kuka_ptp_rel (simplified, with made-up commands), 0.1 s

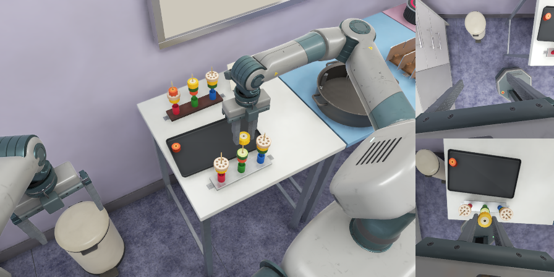R joints 98 34 -88 119 -81 93 99, 502 -118 197, 0 0 -100, -23 -97 0, 40. L joints -22 128 23 112 122 -75 33, 496 415 295, 0 0 -100, 0 -100 0, 128. Torso joints 668. Base. Camera 20 338 1014, 52 -35 -78, -59 -81 -3

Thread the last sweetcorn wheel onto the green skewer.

R: PTP_REL {A1 -0.60, A2 0.02, A3 -0.36, A4 0.17, A5 -0.76, A6 -0.38, A7 0.07}
R: GRIP(0.6)
